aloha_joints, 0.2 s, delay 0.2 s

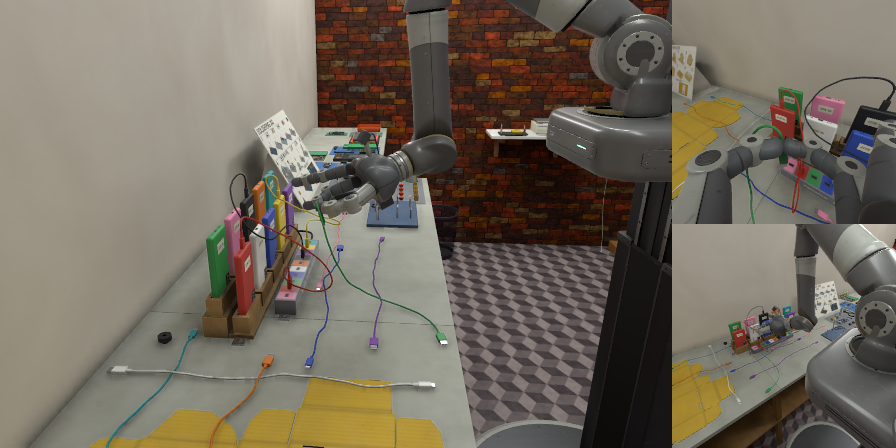R joints 17 52 -4 133 -16 -91 120, 611 -16 1016, 86 38 -33, 38 -92 -7, 0, tips 0 -13 158, 30 121 160, 0 7 161, -30 126 155. Torso joints 911. Base. Camera 583 951 1338, 0 -94 -34, -100 1 -1
[0.300, 0.916, -0.066, 2.318, -0.275, -1.595, 2.097, 0.00, 0.000, -0.013, 0.158, 0.030, 0.121, 0.160, 0.000, 0.007, 0.161, -0.030, 0.126, 0.155, 0.911, 0.000, 0.000, 0.000]

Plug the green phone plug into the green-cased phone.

[0.235, 0.961, 0.234, 2.192, 0.349, -1.660, 1.987, 0.00, 0.000, -0.007, 0.154, 0.030, 0.125, 0.156, 0.000, -0.004, 0.154, -0.030, 0.126, 0.156, 0.911, 0.000, 0.000, 0.000]
